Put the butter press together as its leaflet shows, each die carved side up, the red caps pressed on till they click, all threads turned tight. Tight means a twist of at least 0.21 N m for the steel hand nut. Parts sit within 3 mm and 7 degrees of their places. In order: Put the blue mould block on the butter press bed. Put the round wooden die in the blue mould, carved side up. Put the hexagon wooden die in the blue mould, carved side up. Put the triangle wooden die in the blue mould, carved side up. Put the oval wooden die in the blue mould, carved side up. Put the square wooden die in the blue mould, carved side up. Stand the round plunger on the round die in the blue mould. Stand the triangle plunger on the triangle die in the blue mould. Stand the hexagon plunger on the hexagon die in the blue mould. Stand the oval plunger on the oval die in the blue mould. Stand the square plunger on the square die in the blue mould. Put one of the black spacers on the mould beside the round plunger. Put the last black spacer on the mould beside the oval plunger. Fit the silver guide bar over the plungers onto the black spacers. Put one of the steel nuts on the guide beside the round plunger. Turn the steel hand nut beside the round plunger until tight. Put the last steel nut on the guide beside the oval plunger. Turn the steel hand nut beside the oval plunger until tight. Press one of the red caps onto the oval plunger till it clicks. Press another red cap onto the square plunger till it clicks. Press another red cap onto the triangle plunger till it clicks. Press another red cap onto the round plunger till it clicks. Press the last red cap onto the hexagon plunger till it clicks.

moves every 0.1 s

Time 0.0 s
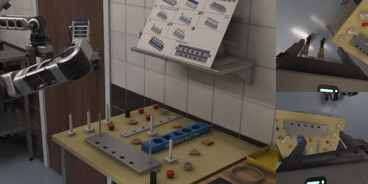C519 R449625634500600500413500550110e453584563 L396630689500600500587500450110e326578705

hold
B505500503
B518500511
B534501520
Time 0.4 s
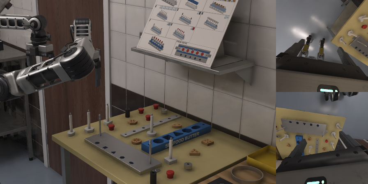C519 R449624637500600500413500549110e455584567 L396630691500600501587500451110e326578707

B543501525
B543501525
B534500520
B518500511
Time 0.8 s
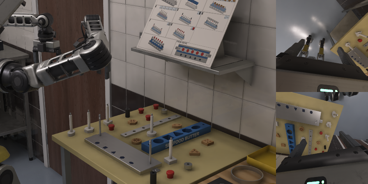C519 R456625662500600499409500542110e466584591 L399631713500600500590500457110e327578722

hold
hold
hold
hold
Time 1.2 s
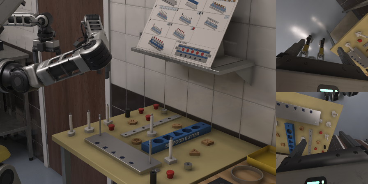C519 R456625662500600500409500542110e466584593 L398630713500600500591500458110e327578723

hold
hold
hold
hold
R502500499500503500500
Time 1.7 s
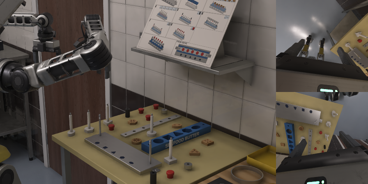C519 R456625663500600500409500542110e466584593 L398630713500600500591500458110e327578723

R503500498500506500500
R505499497500510499500
R507499496501513499500e498501494
R509499495501517500500e498502492
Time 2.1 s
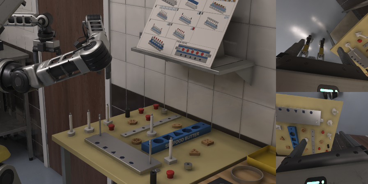C519 R458624661501600500416501554110e466585591 L398631713500600500591500458110e327579723

R511500494501521500500e498503492
R512500493501524499500e498504491
R513500492501526499500e498504491
R514500490501529500500e499507490
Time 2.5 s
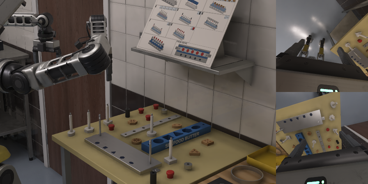C519 R462624659502600501436500577110e465587588 L398630713500600500591500458110e327579723

R514501490502532500500e498507489
R515502489502534500500e498509489
R515503489501536501500e499510490
R515504489501538502500e499510491
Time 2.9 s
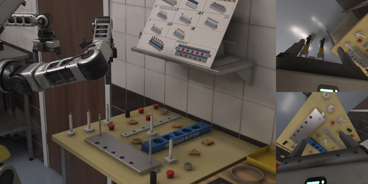C519 R470625654502600503487497599110e465591583 L398630713500600500591500458110e327578723

R514505490502539502500e499511491
R514505490502540502500e499512492
R513506490501540502500e500513494
R512507491500540503500e501513496
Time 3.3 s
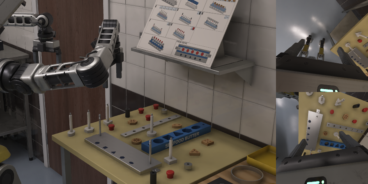C519 R476627649501600505546495589110e464596580 L398631713500600500591500458110e327579723

R511508493500540503500e501513496
R511508494500540503500e502514498
R510508495500540502500e502513499
R509509496500539502500e502512500
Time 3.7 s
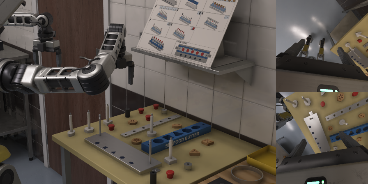C519 R480631647500600505588498547110e465602579 L398630713500600500591500458110e327578723

R507508498499537503500e503512502
R507507499499535503500e504511504
R507507500499534502500e503509503
R506506500498532501500e503507503
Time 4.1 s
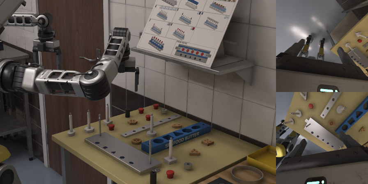C519 R483634646498600505600502501110e466607580 L398631713500600500591500458110e327578723

R505506500498530501500e504506505
R505505502498528501500e504507505
R505504502499526500500e504505505
R504503501499524500500e503504504
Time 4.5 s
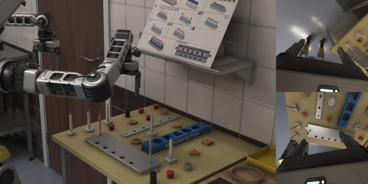C519 R486636647499600502588502453110e467609582 L398631713500600500591500458110e327579723

R503502501499521500500e503503504
R503502502498518500500
R503502502499515499500
R502501501499512499500
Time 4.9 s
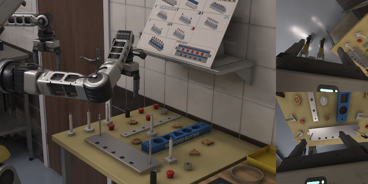C519 R487637647499600501573501432110e468610583 L398630713500600500591500458110e327579723

R501500500499509500500
R501500501500506500500
R501500501500504500500
hold
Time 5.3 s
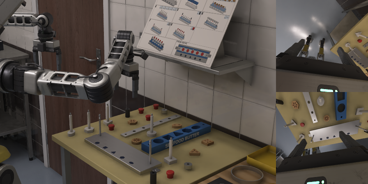C519 R488637648500600500564500424110e468610584 L398630713500600500591500458110e327579723

hold
R510508499500499499500
R522516497501499499500
R532524496501500499500
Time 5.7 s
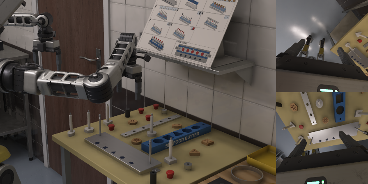C519 R492641647500600501564500423110e468610583 L398630713500600500591500458110e327579723

R538528497501500498460
R541530499501500497500
R542531500502500497500
R542532501503500496500
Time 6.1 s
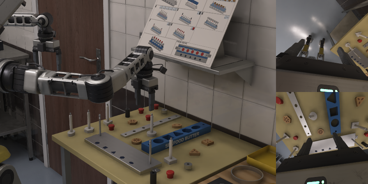C519 R509654647503600502564500423070e469611586 L398630713500600500591500458110e327579723

R542532503504500495500
R541532505504500494500
R541532506504500494500
R540532507504499495500
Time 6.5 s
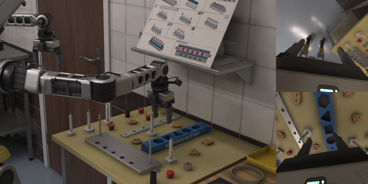C519 R525666648509599507564500423070e472614592 L398630713500600500591500458110e327579723

R537531507504499495500
R529527506503500496500
R520520504502500497500
R511510503502500498500
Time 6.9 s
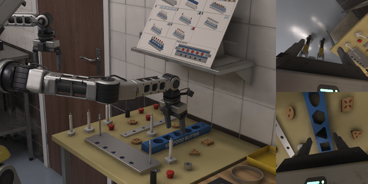C519 R540679650514598512565500424070e474619601 L398630713500600500591500458110e327579723

hold
hold
R500500500
R500502500
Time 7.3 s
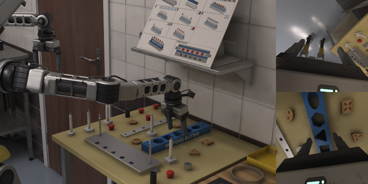C519 R541680651515598513564500424070e474619602 L398630713500600500591500458110e327579723

R501509501
R501516502
R502519503
R502517502
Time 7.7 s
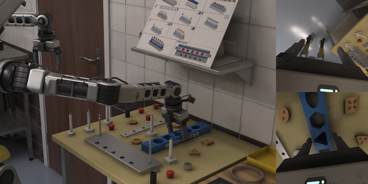C519 R542687652515598513565500424070e474621604 L398630713500600500591500458110e327579723

R501509501
R500503501
hold
R500500500500500500460
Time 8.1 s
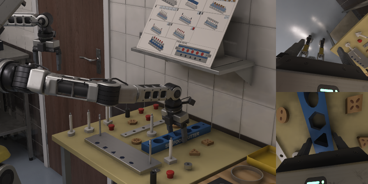C519 R542688652515598513564500424070e474622605 L398630713500600500591500458110e327579723

R501500500500500500460
R500500500500500500460
R500500500500500500490
R500499500500500500490
R499493500500502500490
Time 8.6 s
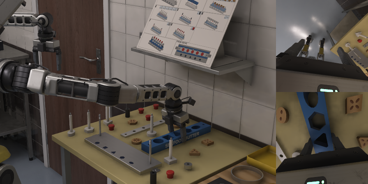C519 R542688652515598513564500424058e474622605 L398630713500600500591500458110e327579723

R497486499500505499500
R489477496501511498500
R481470493501515498500
R477466491501517498500
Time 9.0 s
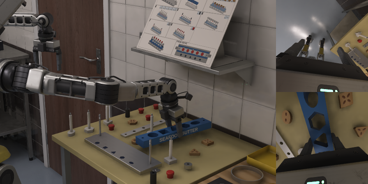C519 R539682651519598511555499416058e473618597 L399631713500600500591500458110e327579723

R475466491501518498500
R476468490501518499500
R478469489501518499500
R479472489501518499500
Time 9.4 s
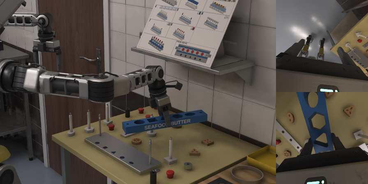C519 R527667646524597506526499404058e469612586 L399630713500600500591500458110e327579723

R481474489501518499500
R482477489500519500500
R483480489500519501500
R484483489501518501500e497500492
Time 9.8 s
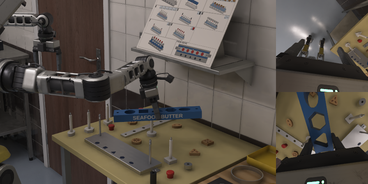C519 R520658641525597499498500400058e467609581 L399631713500600500591500458110e327579723

R484485488501518501500
R484488488501518501500
R483491488500518501500
R481494488500518501500
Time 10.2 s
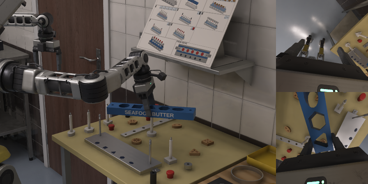C519 R513653636523597493470501405058e464608577 L399630713500600500591500458110e327579723

R480496487501518502500
R477497486501518502500
R475499486501518501500
R470502485501518501500
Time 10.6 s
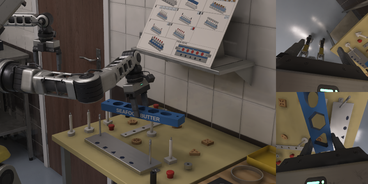C519 R503653630519598489445501417058e461606571 L399630713500600500591500458110e327579723

R467504484501518502500
R467506485500516502500
R471507488500513501500
R481509493500508500500
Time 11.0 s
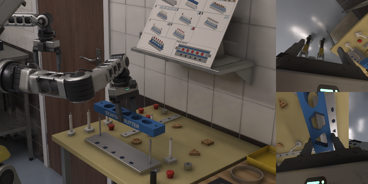C519 R489656623514598486426501433058e454604564 L398630713500600500591500458110e327579723

R490510497
R497506499
hold
hold
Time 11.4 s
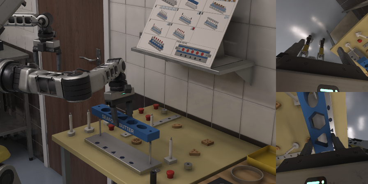C519 R487659622513598485424501435058e453603563 L398630713500600500591500458110e327579723

hold
R500500500499501500500
R500501500
R499503500499500500500
R499504501e501503500
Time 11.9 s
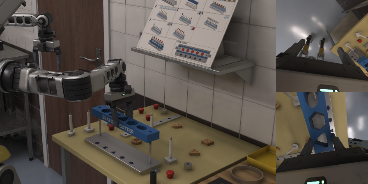C519 R487660622513598484424500435058e454603564 L399630713500600500591500458110e327579723

R499504501e501504500
R500504500
R500504500
R500505500
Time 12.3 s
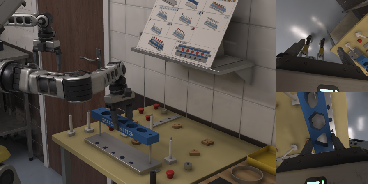C519 R487663622513598484424500435058e454604564 L398630713500600500591500458110e327579723

R500505500
R499504500
R499504500
R500504500
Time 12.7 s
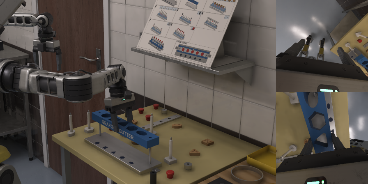C519 R487665622513598484424500435058e454604564 L398630713500600500591500458110e327579723

R500502500
hold
hold
hold
hold
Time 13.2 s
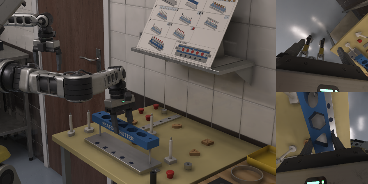C519 R487667622513598484424500435058e454604564 L398630713500600500591500458110e327579723

R500511500
R500524500
R500530500
R500530500
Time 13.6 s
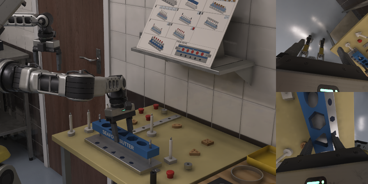C519 R487677622513598484424500435058e455604565 L398630713500600500591500458110e327579723

R500524500
R499516500
R499507500
hold
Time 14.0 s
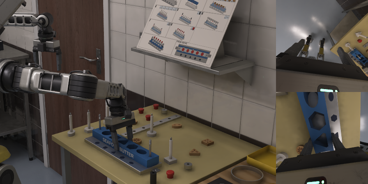C519 R487684622513598484424500435058e457604567 L398630713500600500591500458110e327579723

hold
R500498500
hold
R500500500500500500510
R500500500500500500508
hold
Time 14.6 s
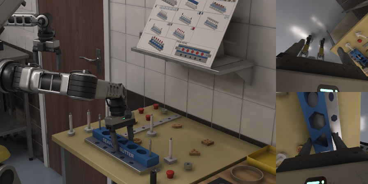C519 R487684622513598484424500435066e457604567 L398630713500600500591500458110e327579723

hold
R500494500
R499484500
R500479501501500501500e495502494
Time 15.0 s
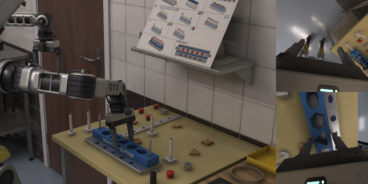C519 R487679622513598484424500435066e457604567 L398630713500600500591500458110e327579723

R502481504502500502500
R507486512504501503487
R513489523505502505500
R516494531506503505500
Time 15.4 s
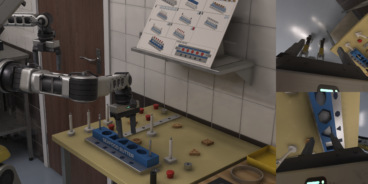C519 R490674628508599489423500436053e458606568 L398630713500600500591500458110e327579723

R516500537506505504500
R515507535505505503500
R515513528504504503500
R512517519504503502500
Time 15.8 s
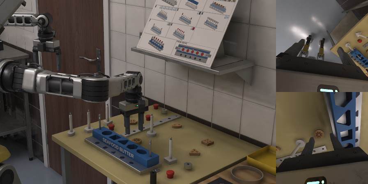C519 R497676642502600496419499442053e466610579 L398631713500600500591500458110e327579723

R508519510503502502500
R504515504502501501500
hold
R500501500
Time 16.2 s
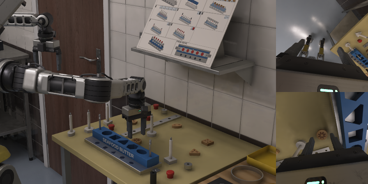C519 R499682645500600499418500443053e468611582 L398630713500600500591500458110e327579723

hold
hold
R500507500
R500513500
R500514500
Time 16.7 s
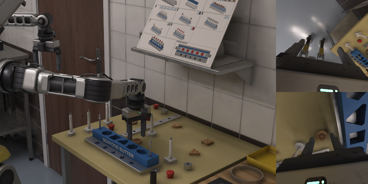C519 R499685645500600499418500443053e468612583 L398630713500600500591500458110e327579723

R500512500501500500500
R500507500
hold
hold
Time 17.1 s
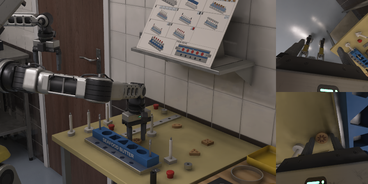C519 R499688645500600500418500443053e468612583 L398630713500600500591500458110e327579723

R500500500500500500460
R500500500500500500460
R500500500500500500460
hold
R499496500
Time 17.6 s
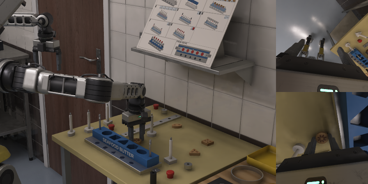C519 R499688645500600500418500443040e468612583 L398630713500600500591500458110e327579723

R497488501499501500500
R491479501499502499500
R483473502499503499500
R478472502499504500500
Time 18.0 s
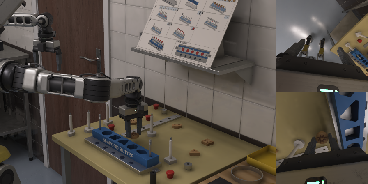C519 R495680645501600499416501446040e467611581 L398630713500600500591500458110e327579723

R475475501501504501500
R469483498502503501500
R460491496501503501500e491498485
R458497496
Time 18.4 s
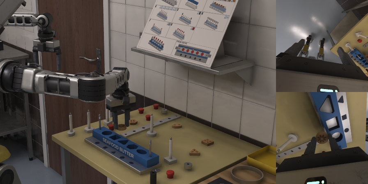C519 R484673645501600500414501450040e463609575 L398630713500600500591500458110e327579723

R463502496500501501500
R474506497
R486509498
R495509499
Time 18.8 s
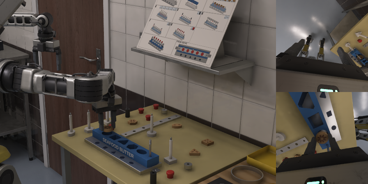C519 R469674643500600500413500451040e461608572 L398630713500600500591500458110e327579723

R499505500
hold
hold
R500502500
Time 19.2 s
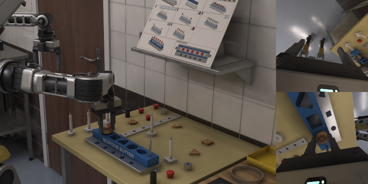C519 R469676643500600500413500451040e462608572 L398630713500600500591500458110e327579723

R500504501
R500505501
R500506500
hold
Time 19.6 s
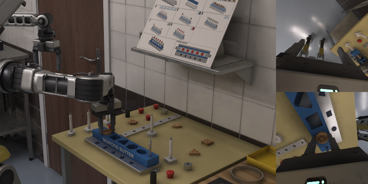C519 R469678643500600500413500451040e462608573 L398630713500600500591500458110e327579723

R500502500
hold
hold
R500500500499500500510
R500500500499500500509
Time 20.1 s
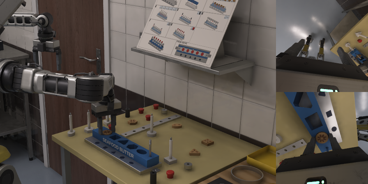C519 R469678644500600500413500451050e462608573 L398630713500600500591500458110e327579723

hold
hold
R500498500
R501493501
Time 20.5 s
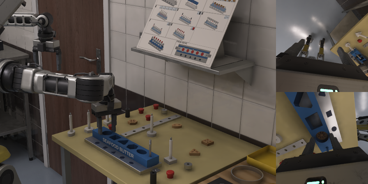C519 R469677644500600500413500451049e462608573 L398630713500600500591500458110e327579723

R503487504
R509487513
R515489523499500501503
R521493534498500501500
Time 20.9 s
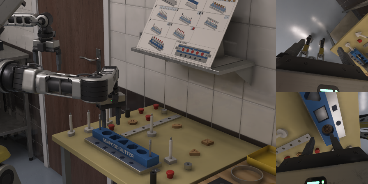C519 R473673649500600499413499451051e465610578 L398630713500600500591500458110e327579723

R524497543498499501500
R523504547499498500500
R520510549499497499500
R518516549500497499500e510513548
